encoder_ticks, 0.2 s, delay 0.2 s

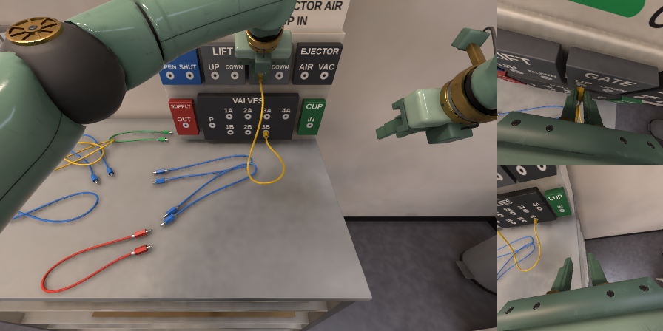R joints 94 66 -61 130 107 -108 90, 499 -271 1050, 57 6 -82, 10 -100 0, 28. L joints 115 -7 -93 44 101 -89 79, 711 -29 1069, 58 0 -82, -1 -100 0, 13. Torso joints 250. Base. Head 0 46. Camera 184 0 1286, 69 0 -72, 0 -100 0
3121,2803,1351,3531,3269,816,3066,28,3360,1969,991,2547,3200,1037,2948,13,250,0,0,2048,2048,2571

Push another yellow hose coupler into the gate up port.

3119,2801,1350,3528,3268,817,3064,28,3350,1942,998,2476,3190,1055,2899,0,250,0,0,2048,2048,2570
